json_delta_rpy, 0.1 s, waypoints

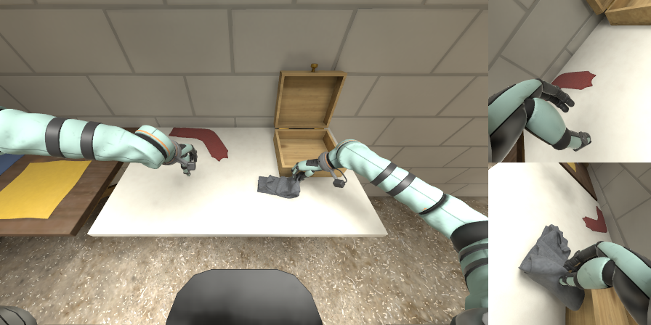R 470 -216 913, 1 0 -100, 47 88 0, 1, tips 14 41 104, 20 54 105, 3 55 106. L 451 173 1014, 0 0 -100, -100 9 0, 45, tips 13 -11 104, 17 -68 105, 3 -69 105. Base. Head 0 45. Camera 111 -1 1425, 65 0 -76, 0 -100 0

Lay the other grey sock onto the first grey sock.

{"right": {"position": {"x": 1.8, "y": 26.6, "z": 24.9}, "rotation": {"roll": 0.0, "pitch": 0.1, "yaw": 5.0}, "grip": 0.00, "thumb": {"thumb_x": 2.6, "thumb_y": 28.8, "thumb_z": -16.2}, "index": {"index_x": -2.9, "index_y": -18.4, "index_z": -7.3}, "middle": {"middle_x": 0.8, "middle_y": -13.4, "middle_z": -5.6}}, "left": {"position": {"x": -0.1, "y": -0.2, "z": -0.6}, "grip": 0.57, "thumb": {"thumb_x": 0.1, "thumb_y": 0.9, "thumb_z": -0.2}, "index": {"index_x": 0.0, "index_y": 0.2, "index_z": 0.0}, "middle": {"middle_x": -0.3, "middle_y": -0.1, "middle_z": 0.4}}, "base": {"forward": 0.0, "left": 0.1, "turn_left": 0.1}, "head": {"pan": 0.5, "tilt": -0.4}}
